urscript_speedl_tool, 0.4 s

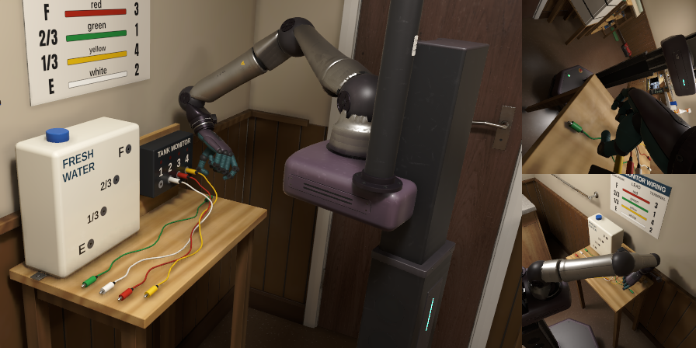R -88 542 1378, -14 94 -32, 92 0 -39, 28, tips 16 17 107, 16 77 107, 6 44 74, -10 40 66, -22 39 59. Base. Camera 1420, 3 35 94, 100 -8 0

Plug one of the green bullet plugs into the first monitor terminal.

speedl(in_tool([0.038, -0.035, 0.063, 0.00, 0.00, 0.05]), a=5)
rq_move(181)
set_thumb([0.000, 0.000, 0.000])
set_index([0.000, 0.000, 0.000])
set_middle([0.000, 0.000, 0.000])
set_ring([0.000, 0.000, 0.000])
set_little([0.000, 0.000, 0.000])
set_base([0.000, 0.000, 0.000])
